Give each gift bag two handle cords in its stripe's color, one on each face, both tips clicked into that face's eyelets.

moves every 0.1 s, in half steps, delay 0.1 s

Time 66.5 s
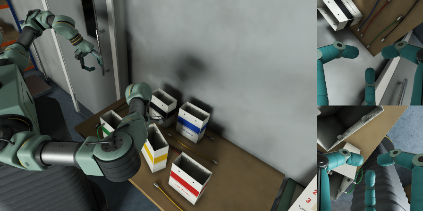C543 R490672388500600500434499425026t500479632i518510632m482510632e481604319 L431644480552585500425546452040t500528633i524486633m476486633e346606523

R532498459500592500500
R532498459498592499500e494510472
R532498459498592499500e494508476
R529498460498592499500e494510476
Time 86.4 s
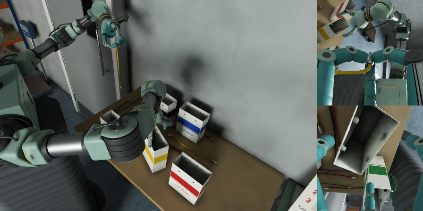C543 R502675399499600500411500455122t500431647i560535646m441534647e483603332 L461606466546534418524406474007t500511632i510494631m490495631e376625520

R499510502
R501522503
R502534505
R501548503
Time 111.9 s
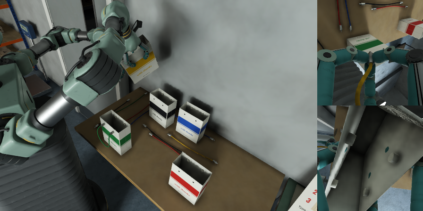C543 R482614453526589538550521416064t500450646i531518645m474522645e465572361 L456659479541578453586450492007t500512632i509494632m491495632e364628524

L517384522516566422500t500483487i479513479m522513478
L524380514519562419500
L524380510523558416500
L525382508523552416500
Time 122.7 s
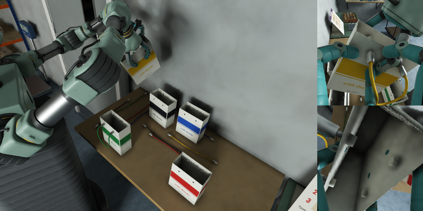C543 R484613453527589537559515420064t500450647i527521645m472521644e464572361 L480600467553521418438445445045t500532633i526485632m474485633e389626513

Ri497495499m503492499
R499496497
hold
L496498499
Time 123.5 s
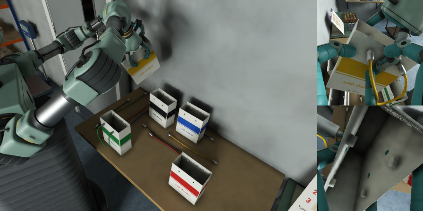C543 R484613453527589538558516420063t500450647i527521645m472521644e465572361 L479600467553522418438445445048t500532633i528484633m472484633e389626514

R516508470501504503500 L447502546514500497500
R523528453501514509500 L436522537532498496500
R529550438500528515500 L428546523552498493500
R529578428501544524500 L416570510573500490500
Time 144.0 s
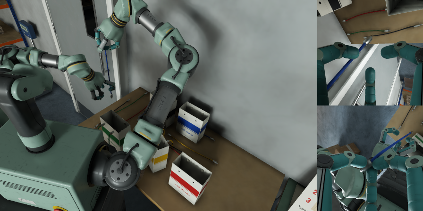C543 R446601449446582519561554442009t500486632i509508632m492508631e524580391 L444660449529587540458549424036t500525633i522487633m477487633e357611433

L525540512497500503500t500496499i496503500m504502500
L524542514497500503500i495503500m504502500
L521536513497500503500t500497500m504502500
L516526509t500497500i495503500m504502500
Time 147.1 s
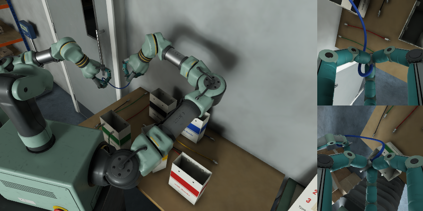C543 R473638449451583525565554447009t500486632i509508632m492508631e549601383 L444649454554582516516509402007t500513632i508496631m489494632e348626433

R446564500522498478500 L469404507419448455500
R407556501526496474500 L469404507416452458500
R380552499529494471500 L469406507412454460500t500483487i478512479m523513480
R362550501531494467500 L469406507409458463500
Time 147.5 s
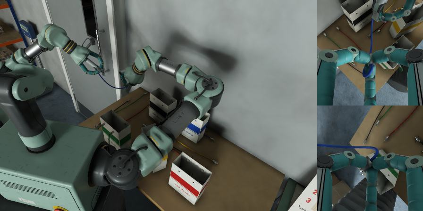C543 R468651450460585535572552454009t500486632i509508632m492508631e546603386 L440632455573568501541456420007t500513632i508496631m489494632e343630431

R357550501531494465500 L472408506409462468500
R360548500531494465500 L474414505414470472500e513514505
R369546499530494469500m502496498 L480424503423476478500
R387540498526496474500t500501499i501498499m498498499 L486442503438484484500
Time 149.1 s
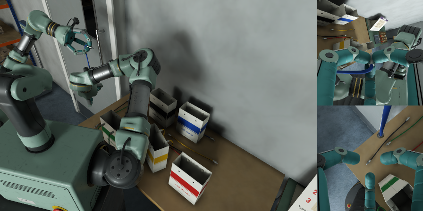C543 R423668451489578561591532475036t500474633i523513633m477513633e494594409 L432606457592534481535406502007t500512632i508496632m489494632e344634431

R530462458496506505500
R555474455488516508500
R579490454480524513500
R607504454471534519500 L503498497
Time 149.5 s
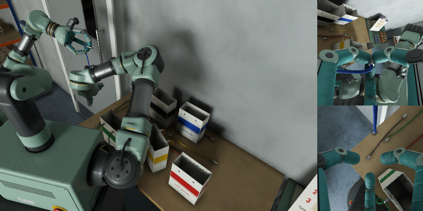C543 R427663446489579560590534471036t500474633i523513632m477513633e499590406 L432606457592534481535406502007t500512632i508496632m489494632e344634431

R624514453466542521500t500496500i503502500m497502500
R638516456464548520500t500492504i511506508m490506508
R642516462467550519500t500486511i518510514m484509513
R643514478471552519500t500475513i522513512m479512512
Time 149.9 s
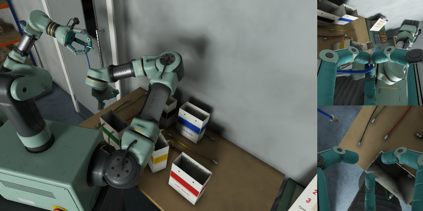C543 R447665438492588546576535445044t500470634i526515634m474515635e519594401 L432606458592534481535406502007t500512632i508496632m489494632e344634431

R644512491474554517500t500474508i523513506m477513506e618534437
R647512503476556516500t500473504i520512502m479512502e607534433
R649510510478558517500t500483500e597532429
R650510513481558516500
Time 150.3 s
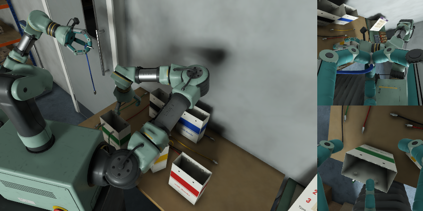C543 R472667435494594533550531419105t500440647i553531647m447530647e540599391 L432606457592534481535406502007t500512632i508496632m489494632e344634431

R649510515481560514500
R649510515481560510500
R647512514481560510500
R646510513482558508500
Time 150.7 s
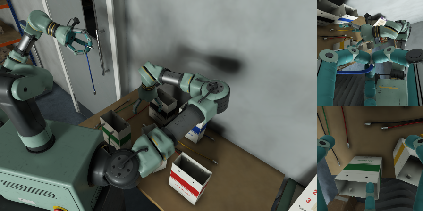C543 R498670438496597523516524404121t500431646i560535647m441534647e554605378 L433606457592534481535406502007t500512632i508496632m489494632e344634431

R646510513482560508500
R647508514481560503500
R647510514481560503500
R647510514482560501500
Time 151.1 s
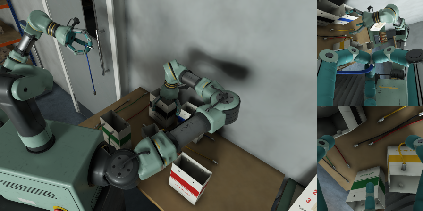C543 R524672440497599513480512403121t500431646i560535647m441534647e560609371 L433606457592534481535406502007t500512632i508496632m489494632e344634431

R641510514485558500500
R625508511487552499500
R600506508490542498500
R567502505493528497500
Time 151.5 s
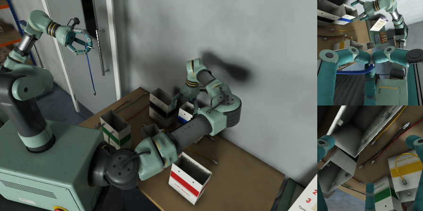C543 R549674443499600504447502415121t500431646i560535647m441534647e561610370 L433606457592534481535407502007t500512632i508496632m489494632e344634431

R538500502495516496500
hold
hold
hold
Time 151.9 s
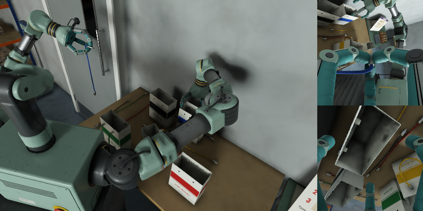C543 R558675444500600500437500423121t500431646i560535647m441534647e560611372 L433606457592534481535407502007t500512632i508496632m489494632e344634431

hold
hold
R496496499
R494496498
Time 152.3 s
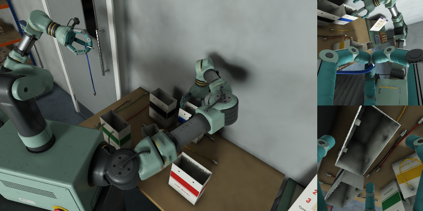C543 R558675443500600500437500423121t500431646i560535647m441534647e560611372 L433606457592534481535406502007t500512632i508496632m489494632e344634431

hold
hold
hold
R498504499
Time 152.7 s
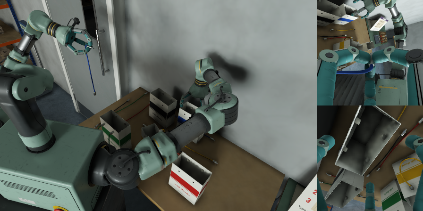C543 R558675444500600500437500423121t500431646i560535647m441534647e560611372 L433606457592534481535406502007t500512632i508496632m489494632e344634431

R498512499
R497526501
R497538501
R496554500
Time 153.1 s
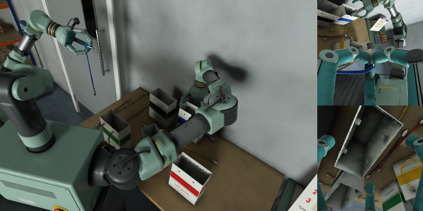C543 R558678444500600500437500423121t500431646i560535647m441534647e560612373 L433606457592534481535406502007t500512632i508496632m489494632e344634431

R496568499t500506500i498499499m503498500
R497580497t500507500i497498499m504498500
R499584497i497498500m504498500
R499570497t500502500i496497500m504498500
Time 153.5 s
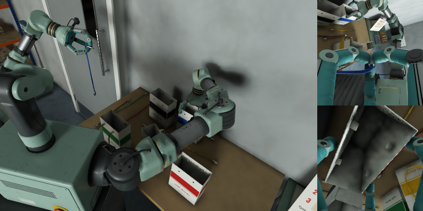C543 R557690444500600500437500423114t500437646i557533646m443533647e560618374 L433606457592534481535406502007t500512632i508496632m489494632e344634431

R499550497i495497500m504498500e493524512
R499526497t500501500m504498500
Rt500502500i496497500m504498500
Rt500503500i495497500m504498500
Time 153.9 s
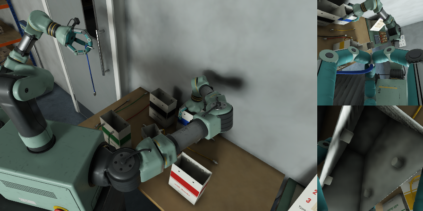C543 R557699444500600500437500423106t500438646i553530646m448530647e560623375 L433606457592534481535407502007t500512632i508496632m489494632e344634431

Rt500503500i495497500m504497500
Rt500501500i495497500m504497500
Rt500499500i500500501m504497500
Ri501500500m504497500
Rm504497500
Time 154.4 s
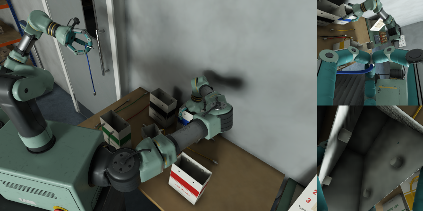C543 R557699444500600500437500423099t500439646i548528647m452528647e560623375 L433606457592534481535407502007t500512632i508496632m489494632e344634431

Rt500504500i499499500m501499500
Rt500508500i493496500m505497500
Rt500512500i488493499m510494499
Rt500513500i487492499m513491499
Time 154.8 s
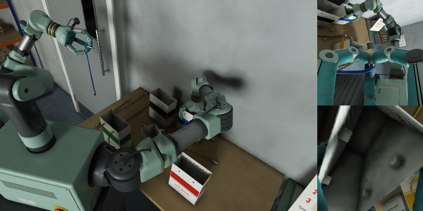C543 R557699444500600500437500423096t500440646i548528647m455527647e560623375 L433606457592534481535406502007t500512632i508496632m489494632e344634431

Ri491493499
R497490497t500516499i492491499m510490498
R497474497t500516499i494492499m507490498
R499452497i495492499
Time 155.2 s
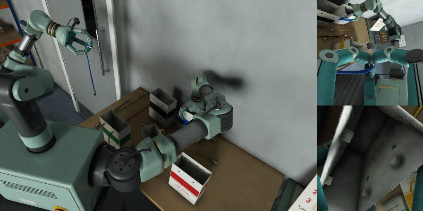C543 R557699444500600500437500423083t500443646i539525646m463524646e560623375 L433606457592534481535407502007t500512632i508496632m489494632e344634431

R499420497t500513500
R499392497
R497366497i496492499m504491499
R497354497
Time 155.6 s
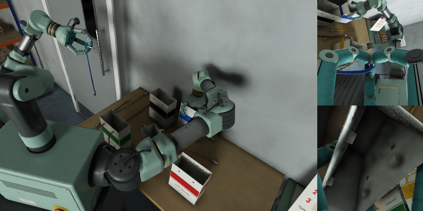C543 R558688444500600500437500423078t500447647i538524646m464523646e560617374 L433606457592534481535407502007t500512632i508496632m489494632e344634431

R496348499
R494348498500498500500
R483346500502492501500
R467346502504482501500
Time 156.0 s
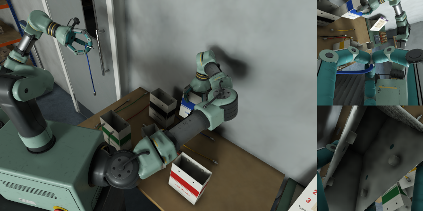C543 R557663444500600500437501422076t500447647i538522646m464521646e558604373 L433606457592534481535406502007t500512632i508496632m489494632e344634431

R441348507508464501500
R418352510513448501500
R396368512515434500500t500511499i498495500m504493499
R384390514518426499500
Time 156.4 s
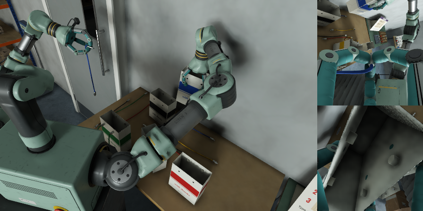C543 R550637446499600505451504413076t500448647i538521646m464521646e551590373 L433606457592534481535407502007t500512632i508496632m489494632e344634431

R379424516519422495500
R379454518522422494500
R379480518520422493500
R379492518521422491500
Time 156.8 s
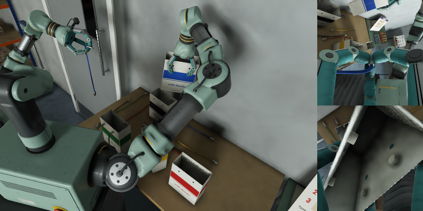C543 R529622449497599515495515401075t500448647i538522646m464521646e545582373 L432606457592534481535406502007t500512632i508496632m489494632e344634431

R379498516522424489500
R381498517524424488500
R379498516525424486500
R379496516525424482500
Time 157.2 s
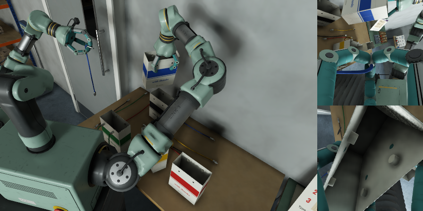C543 R508622453494597525540525412075t500449647i538521646m464521646e542582377 L433606457592534481535406502007t500512632i508496632m489494632e344634431

R379498516525426480500
R381498517526428478500
R381496517526430478500
R386494517524434477500
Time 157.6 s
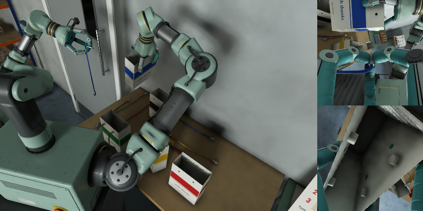C543 R487621457491593536577529443075t500449647i538521646m464521646e536581382 L432606457592534481535406502007t500512632i508496632m489494632e344634431

R393486515519446480500
R402478514515460484500
R416468511510476491500
R430464508
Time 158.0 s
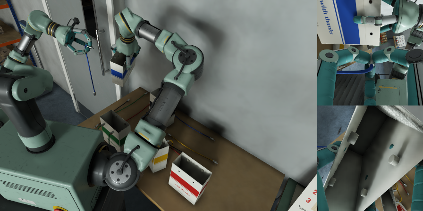C543 R468620461489589544594523476075t500449647i538521646m464521646e526579388 L432606457592534481535406502007t500512632i508496632m489494632e344634431

R448466505503496499500
R464472503
R480482501
R492490499
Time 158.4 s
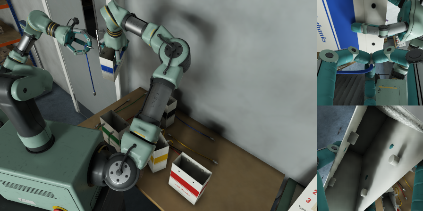C543 R457615463489589545596521482075t500449647i538521646m464521646e517576391 L432606457592534481535406502007t500512632i508496632m489494632e344634431

hold
hold
Ri499494499
hold
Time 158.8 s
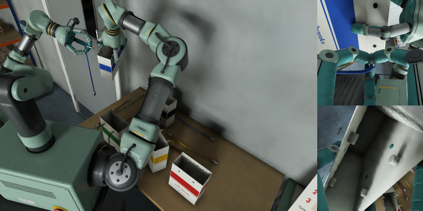C543 R456614463489589545596521482075t500449647i538521646m464521646e515575391 L432606457592534481535406502007t500512632i508496632m489494632e344634431

hold
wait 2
R506498496
R507498494
hold
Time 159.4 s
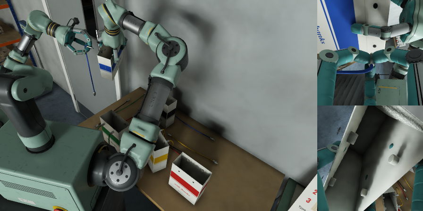C543 R456614463489588545596521482075t500449647i538521646m464520646e516575391 L432606457592534481535406502007t500512632i508496632m489494632e344634431

hold
hold
L505498493501500498500
L509498493500500496500
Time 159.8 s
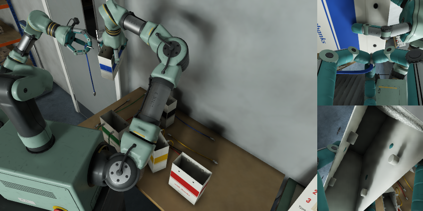C543 R457614463489588545596521482075t500449647i539521646m464520646e516575391 L432606457592534481535406502007t500512632i508496632m489494632e344634431

L519502490499498493500
L524504488498498488500
L529504486498498488500
L528504485498498488500
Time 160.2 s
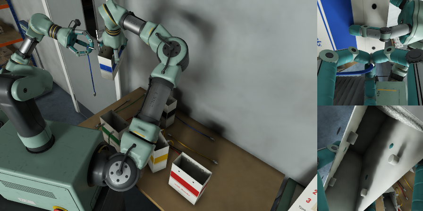C543 R457614463489588545596521482075t500449647i539521646m464520646e516575391 L435607456594530481531405503007t500512632i508496632m489494632e345637431

Ri498496500 L522502487499498491500
L516502491
R501498496 L514500493500500496500
L513498494
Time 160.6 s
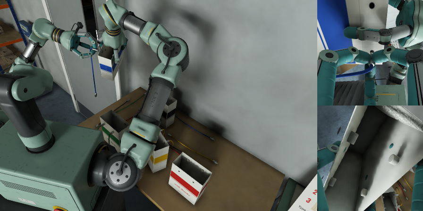C543 R457614463489588545596521482075t500449647i539521646m464520646e516575391 L439607455595525482526404504007t500512632i508496632m489494632e346642431

L511500494
L509498495
hold
L504498495
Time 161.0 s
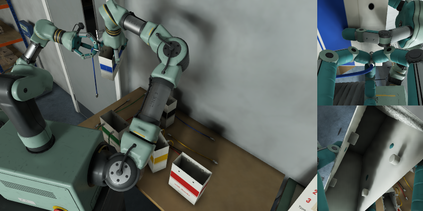C543 R457614463489588545596521482075t500449646i539521647m464521646e516575391 L440608455595524482525403504007t500512632i508496632m489494632e347643431

hold
hold
R501496496500502500500 L506498496
R501496496499504502500 L509500495
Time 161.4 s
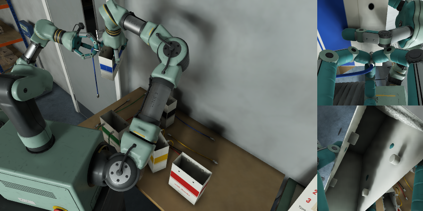C543 R457614463489588545596521482075t500449646i539521647m464522646e516575391 L440608455595524482525403504007t500512632i508496632m489494632e347643431

R502498494499506502500 L516500493
R503498493499508502500 L520502493
R502498490499510502500t500516498i492493498m508486498 L525502491
R502496490499510504500 L528504490
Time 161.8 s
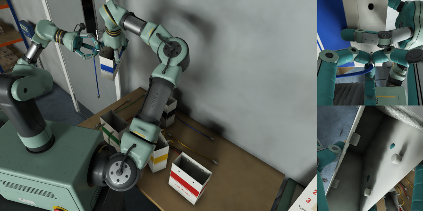C543 R457614462489589545595522479075t500451646i539522647m465524646e517575391 L442608455595524482525403504007t500512632i508496632m489494632e348643432

R501496492499510504500 L530504490
R499496493499510504500t500511498i492491498m507484497 L532506491
R497496492499510502500 L532506491
R496496494499508502500 L528506490
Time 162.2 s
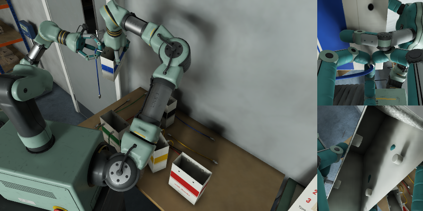C543 R458615462490589545594524475073t500454646i538524646m466526646e517575390 L445608454595524482525403504007t500512632i507495632m490493632e350643432

Rt500511498m506482497 L523504490
R491494494 L521504491
Rt500508499i488491497m510487497
hold
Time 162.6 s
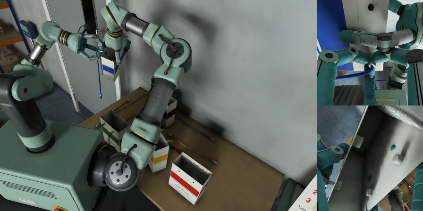C543 R459615461490589545593525473073t500455646i538524646m467527646e518576390 L446608454595524482525403504007t500512632i507495632m490493632e351643433

hold
hold
hold
hold
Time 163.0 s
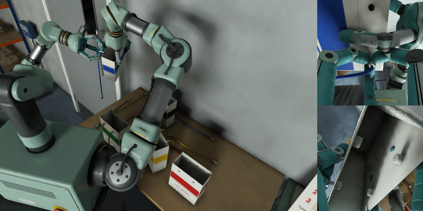C543 R459615462489589545593525473071t500455646i537525646m469529646e518576390 L446609454595524482525403504007t500512632i507495632m489493632e351644433

hold
Rt500508499m506484497
Ri489490498m507485497
L513502494
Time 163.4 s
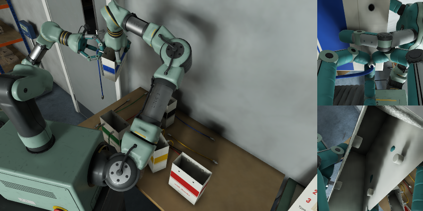C543 R459615462489589545593525473071t500455646i537525646m469529645e518576390 L446609454595524482525403504007t500512632i507495632m489493632e351644433

L509500495
L503500497
L496498499
L494498498
